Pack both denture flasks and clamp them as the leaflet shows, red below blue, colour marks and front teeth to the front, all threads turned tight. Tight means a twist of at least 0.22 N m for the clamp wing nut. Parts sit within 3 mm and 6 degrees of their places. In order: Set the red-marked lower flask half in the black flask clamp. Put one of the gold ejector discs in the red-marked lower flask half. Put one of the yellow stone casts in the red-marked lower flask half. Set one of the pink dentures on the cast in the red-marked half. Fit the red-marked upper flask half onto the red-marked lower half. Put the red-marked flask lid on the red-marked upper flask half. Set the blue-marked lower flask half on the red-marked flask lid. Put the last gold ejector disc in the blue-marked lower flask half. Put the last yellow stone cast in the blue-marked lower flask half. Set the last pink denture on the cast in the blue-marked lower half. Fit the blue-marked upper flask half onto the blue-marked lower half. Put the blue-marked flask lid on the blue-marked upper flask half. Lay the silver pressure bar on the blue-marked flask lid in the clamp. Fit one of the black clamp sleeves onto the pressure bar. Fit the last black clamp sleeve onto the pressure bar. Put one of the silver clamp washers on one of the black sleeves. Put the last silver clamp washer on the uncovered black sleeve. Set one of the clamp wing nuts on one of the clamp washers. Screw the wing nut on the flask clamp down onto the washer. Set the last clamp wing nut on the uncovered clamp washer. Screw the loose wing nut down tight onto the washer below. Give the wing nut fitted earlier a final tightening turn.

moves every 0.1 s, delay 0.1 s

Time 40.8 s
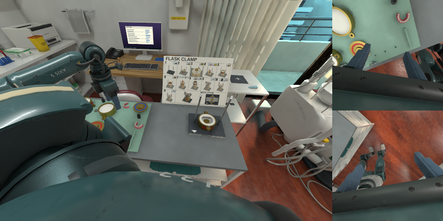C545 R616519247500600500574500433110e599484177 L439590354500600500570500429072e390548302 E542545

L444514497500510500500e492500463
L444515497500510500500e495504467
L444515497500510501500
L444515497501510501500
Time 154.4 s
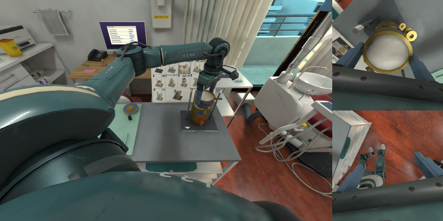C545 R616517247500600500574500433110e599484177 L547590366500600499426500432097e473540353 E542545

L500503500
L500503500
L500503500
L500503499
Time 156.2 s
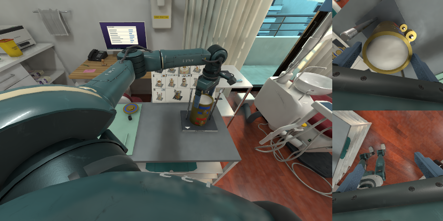C545 R616517247500600500574500433110e599484177 L547595366500600500427500432107e473542353 E542545

L497449501
L483451504500500500460
L461466509500500500460
L444484513500500500460
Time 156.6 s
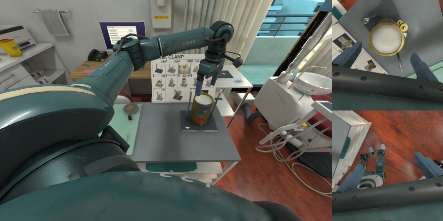C545 R616517247499600500574501433110e599484178 L543576367500600500427500432105e470534353 E542545

L437496514500500500460
L437505514500500501468
L438512514
L439519514
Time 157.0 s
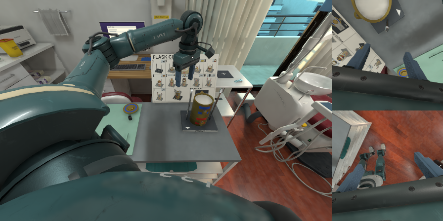C545 R616517247500600500574501433110e599484178 L518573373501600500427501432069e447535352 E542545

L440524513
L442528513
L444531513
L445532512
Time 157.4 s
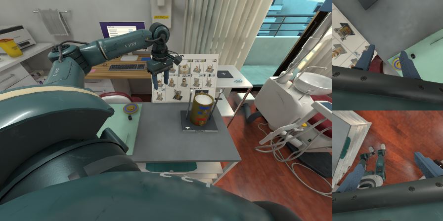C545 R616517247499600500574501433110e599484178 L492583378500600500427500432055e425538344 E542545

L445532512
L445532513
L445532513
L448535512
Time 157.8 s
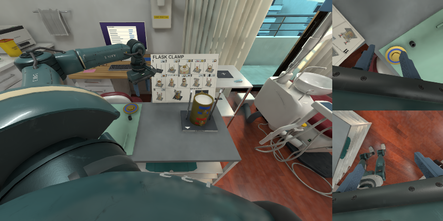C545 R616517247499600500574501433110e599484178 L468597384500600499426500432055e411539334 E542545

L454540510501500500500
L465540507
L480536504
L492526502
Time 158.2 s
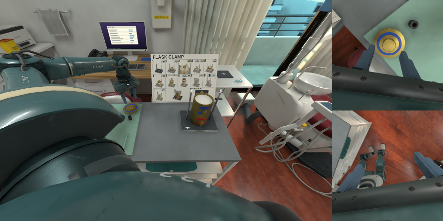C545 R616517247500600500574501433110e599484178 L448614388500600500426500432055e406538329 E542545

L498512501
hold
hold
hold
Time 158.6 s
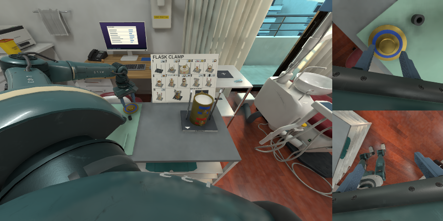C545 R616517247500600500574500433110e599484178 L446621388500600500426500432055e406539330 E542545

hold
L501509500
L501517500
L501518500
L500514500
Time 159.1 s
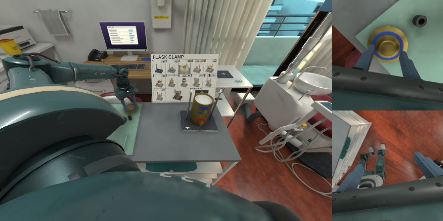C545 R616517247500600500574500433110e599484178 L446624388500600500427500432055e407540331 E542545

L500507500
hold
hold
L500500500500500500477
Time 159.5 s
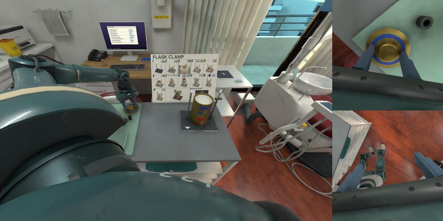C545 R616517247500600500574500433110e599484178 L446628388500600500427500432055e408541332 E542545

hold
hold
hold
hold
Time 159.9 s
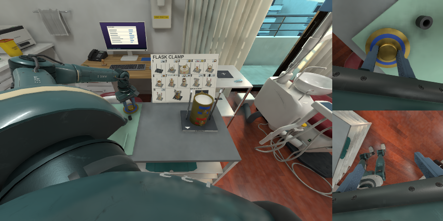C545 R616517247500600500574500433110e599484178 L446628388500600500427500432040e408541332 E542545

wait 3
L500487500
L501472500
L500455500
L502443499
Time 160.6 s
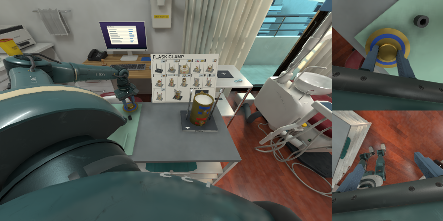C545 R616517247500600500574500433110e599484177 L446623388500600500426500432039e407539330 E542545

L508439498
L517442496
L532452493
L546461490
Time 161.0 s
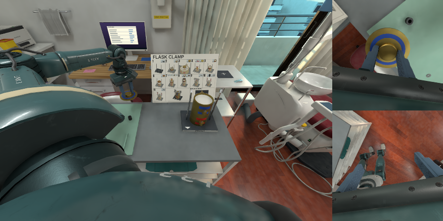C545 R616517247500600500574500433110e599484177 L449598387500600500427500432039e404537327 E542545

L553467489
L554469488
L554470488500499500500
L554470488e534499525
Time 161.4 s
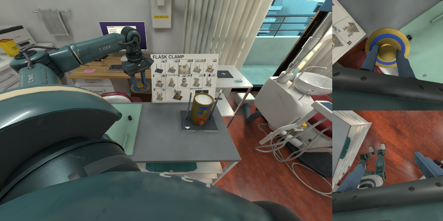C545 R616517247500600500574500433110e599484177 L470583383500600500427500432039e413539336 E542545

L555470488500500499500e537496524
L554472488e540496522
Re500502500 L555474487e544495520
Re500501501 L557476487500499499500e546489517
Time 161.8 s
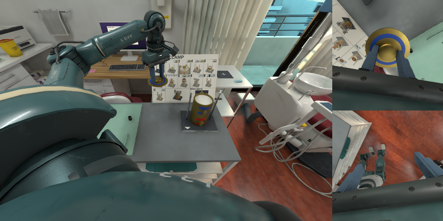C545 R616517247500600500574500433110e599484177 L494571378500600500427500432039e429538346 E542545

L557481487e547483513
L559486486e548479509
L559491486500500500500e549480505
L559496486e550482501
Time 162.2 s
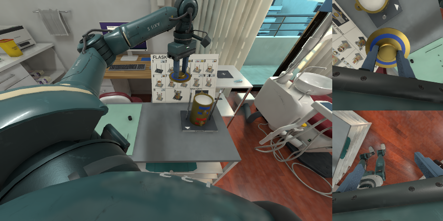C545 R616517247500600500574500433110e599484177 L519563372500600500428500431039e450531352 E542545

L558502487500500500500e551489498
L551511489e547500497
L531529493e526512499
L510544498e505520502
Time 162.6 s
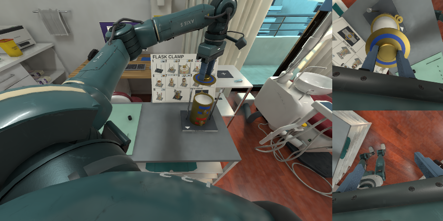C545 R616517247500600500574500433110e599484178 L544565367499600500428500431039e472527352 E542545

L499544500e494518502
L498534501
L499517500
hold
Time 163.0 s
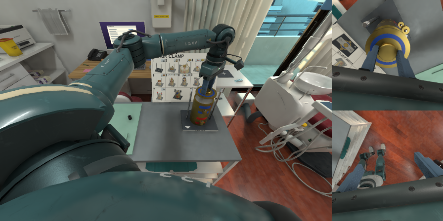C545 R616516247500600500574500433110e599484178 L547581366500600500428500431039e473533352 E542545

hold
hold
L500499500
L500501500
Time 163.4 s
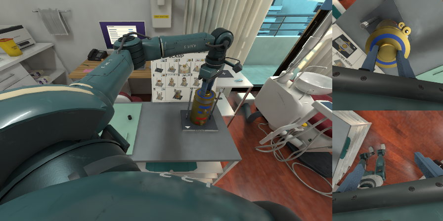C545 R616516247500600500574500433110e599484178 L547583366500600500428500431039e473534353 E542545

L499503500
L499503500
L499503500
L500504499
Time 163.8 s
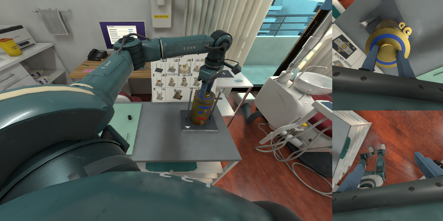C545 R616516247500600500574500433110e599484178 L546585367500600500428500431039e472535353 E542545

L500504499
L500504500
L500504500
L500504500
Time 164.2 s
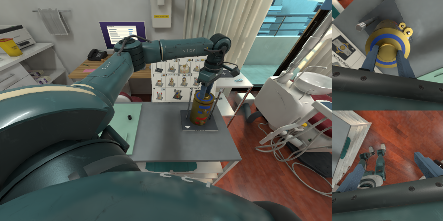C545 R616516247500600500574500433110e599484178 L546587367500600500428500431039e472536353 E542545

L500503500
hold
hold
hold
L500501499500500500511
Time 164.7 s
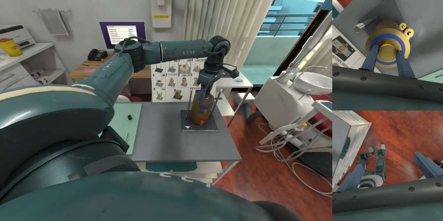C545 R616516247500600500574500433110e599484178 L546588367500600500428500431039e472536353 E542545

hold
hold
hold
L499494500
